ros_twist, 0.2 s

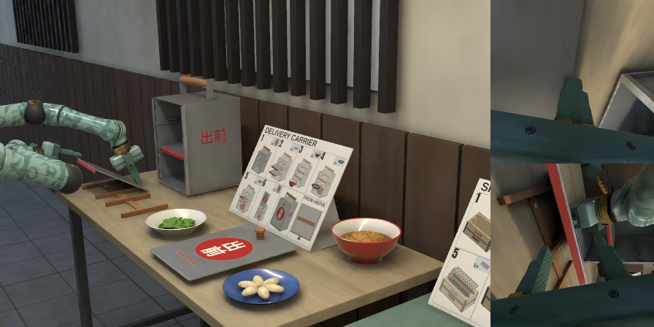R 497 81 121, 95 -1 -33, 33 0 95, 55. L 717 61 21, 33 -15 -93, 93 -10 35, 0. Base. Camera -145 -2058 680, 51 82 -26, 84 -54 -3

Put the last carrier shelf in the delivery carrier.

right_twist: {linear: {x: 0.016, y: 0.000, z: -0.005}, angular: {x: 0.00, y: 0.00, z: 0.00}}
right_gripper: {position: 0.055}
left_twist: {linear: {x: 0.000, y: 0.000, z: 0.000}, angular: {x: 0.00, y: 0.00, z: 0.00}}
left_gripper: {position: 0.000}
cmd_vel: {linear: {x: 0.000, y: 0.000}, angular: {z: 0.00}}
